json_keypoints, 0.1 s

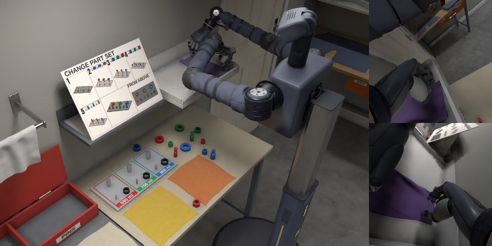R 669 -179 442, 12 -1 -99, 12 99 0, 27, tips 15 26 124, 21 68 126, 4 68 125, -13 68 121, -28 70 109. L 493 -190 412, 0 -2 -100, -1 100 -2, 0, tips 21 -44 80, 18 -48 124, 5 -62 104, -10 -40 66, -22 -38 59. Base. Camera -466 1330 1431, 49 -62 -62, -76 -65 4
{"right": {"points": [654.7, -177.8, 561.2, 666.2, -202.0, 441.9, 671.8, -155.8, 442.1], "thumb": [14.9, 26.3, 124.2], "index": [21.2, 67.9, 125.6], "middle": [4.0, 67.7, 125.5], "ring": [-12.7, 68.1, 121.5], "little": [-27.8, 70.4, 109.1]}, "left": {"points": [493.4, -187.4, 532.0, 493.4, -180.2, 411.8, 493.5, -200.2, 412.2], "thumb": [21.0, -43.7, 80.5], "index": [17.6, -47.5, 124.5], "middle": [5.0, -62.3, 104.0], "ring": [-9.7, -40.3, 66.2], "little": [-22.4, -38.3, 59.3]}, "base": [0.0, 0.0, 0.000]}

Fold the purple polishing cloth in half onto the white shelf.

{"right": {"points": [654.7, -177.8, 561.2, 666.2, -202.1, 441.9, 671.7, -155.8, 442.1], "thumb": [14.8, 26.4, 124.3], "middle": [4.0, 68.1, 125.8], "little": [-27.7, 69.5, 109.3]}, "left": {"thumb": [20.9, -43.7, 80.5], "index": [16.7, -48.1, 124.3], "middle": [4.5, -71.3, 109.4], "ring": [-9.7, -40.4, 67.0], "little": [-22.4, -38.3, 59.2]}, "base": [-0.1, 0.0, 0.000]}
